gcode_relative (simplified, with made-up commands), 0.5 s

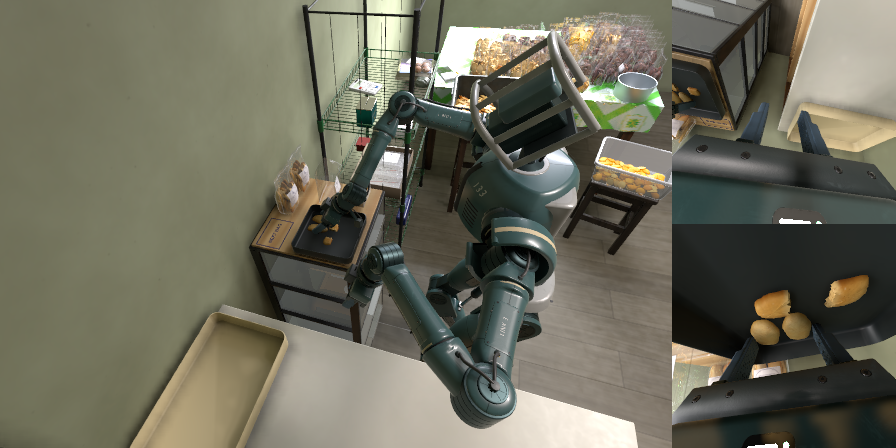R 592 -40 911, 63 -3 -78, 5 100 0, 77. L 393 304 1048, 41 -4 -91, 9 100 0, 42. Base. Camera 237 780 1874, 23 -63 -74, -96 -26 -8

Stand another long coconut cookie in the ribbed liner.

T1 G91 G1 X-0.5 Y-2.3 Z-0.3 A0.1 B-0.5 C0.0 S36.0
